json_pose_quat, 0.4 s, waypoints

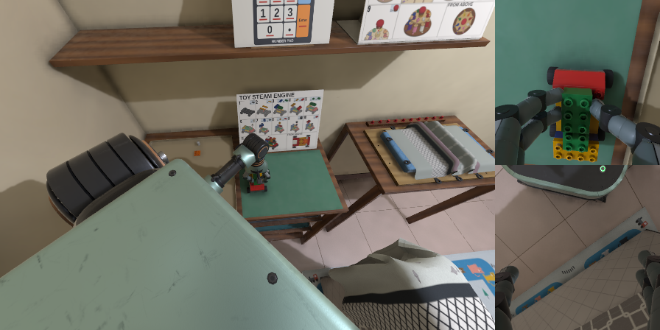R 103 -331 593, 0 0 -100, 97 26 0, 126, tips 0 -75 146, 12 74 147, -12 74 147. L 421 299 878, 5 -3 -100, -75 66 -6, 25, tips 0 20 144, 12 -22 146, -12 -22 146. Base. Head 44 56. Camera 102 49 1590, 40 39 -83, 69 -72 0
{"right": {"position": [0.103, -0.331, 0.593], "rotation": [0.002, 0.610, 0.793, -0.001], "gripper": 0.126, "thumb": [0.000, -0.075, 0.146], "index": [0.012, 0.074, 0.147], "middle": [-0.012, 0.074, 0.147]}, "left": {"position": [0.421, 0.299, 0.878], "rotation": [0.017, -0.414, 0.910, -0.026], "gripper": 0.025, "thumb": [0.000, 0.020, 0.144], "index": [0.012, -0.022, 0.146], "middle": [-0.012, -0.022, 0.146]}, "base": [0.000, 0.000, 0.000], "head": [0.766, 0.975]}

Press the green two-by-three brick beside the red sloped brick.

{"left": {"position": [0.421, 0.298, 0.869], "rotation": [0.016, -0.414, 0.910, -0.026], "gripper": 0.010, "thumb": [0.000, -0.005, 0.133], "index": [0.012, -0.002, 0.139], "middle": [-0.012, 0.000, 0.138]}, "head": [0.764, 0.975]}
